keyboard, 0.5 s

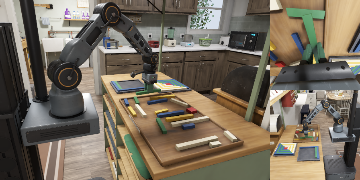R 88 362 984, 0 100 -1, -42 0 91, 17. Base. Camera 435, 1 35 94, 100 -2 0

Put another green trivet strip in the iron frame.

> a52 f1 w105 e2 x17
